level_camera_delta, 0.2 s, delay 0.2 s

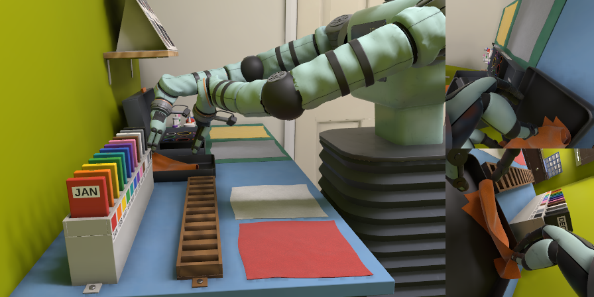R -220 267 1050, -38 93 -2, 5 0 -100, 0, tips 15 42 102, 18 54 104, 4 44 105. L -87 267 1042, -37 93 -6, 1 -6 -100, 49, tips 12 -8 104, 18 -70 106, 3 -70 105. Base. Camera 345, -1 25 97, 100 3 0

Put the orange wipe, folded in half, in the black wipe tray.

R500500500t500512494i500494498m500495497 L494500480488506499501t501500500i500500500m500500500 B500500500
